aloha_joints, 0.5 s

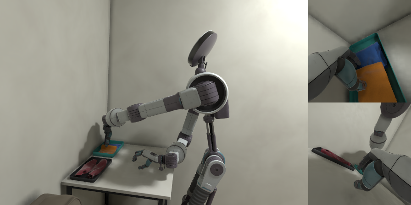R joints 22 21 -81 111 -68 -98 90, 427 42 63, 69 -20 -70, 67 -20 72, 44, tips 21 26 154, 30 90 155, 6 90 155. L joints 79 -13 -93 32 -99 47 152, 786 -272 52, 5 24 -97, -35 92 20, 65, tips 21 -15 153, 30 -100 155, 6 -101 154. Torso joints 552. Base. Camera 111 1401 704, 16 -98 -14, -98 -17 6
[1.374, -0.219, -1.625, 0.560, -1.720, 0.821, 2.659, 0.55, 0.021, -0.015, 0.153, 0.030, -0.100, 0.155, 0.006, -0.101, 0.154, 0.392, 0.363, -1.411, 1.930, -1.190, -1.711, 1.564, 0.37, 0.021, 0.026, 0.154, 0.030, 0.090, 0.155, 0.006, 0.090, 0.155, 0.552, 0.000, 0.000, 0.000]

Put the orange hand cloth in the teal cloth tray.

[1.376, -0.187, -1.632, 0.608, -1.730, 0.819, 2.682, 0.55, 0.021, -0.015, 0.153, 0.030, -0.101, 0.155, 0.006, -0.101, 0.154, 0.392, 0.363, -1.411, 1.930, -1.190, -1.711, 1.564, 0.37, 0.021, 0.026, 0.154, 0.030, 0.090, 0.155, 0.006, 0.090, 0.155, 0.552, 0.000, 0.000, 0.000]
